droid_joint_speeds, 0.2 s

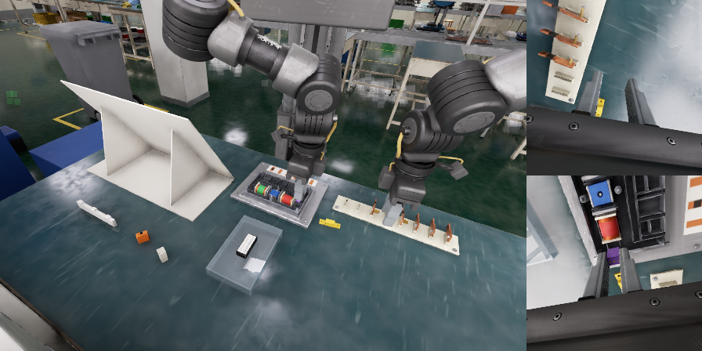R joints 68 -12 -114 85 -69 -20 109, 348 59 67, 0 0 -100, -98 20 0, 15. L joints 75 37 -119 113 -58 -25 70, 380 261 88, 0 0 -100, 100 -3 0, 31. Torso joints 921. Base. Camera 837 92 502, -75 -20 -62, -29 96 3

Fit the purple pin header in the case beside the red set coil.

[-0.10, 0.00, -0.07, -0.16, 0.11, -0.03, -0.14, 1.00, 0.00, 0.00, 0.00, 0.00, 0.00, 0.00, 0.00, 0.72, 0.000, 0.000, 0.000, 0.00]
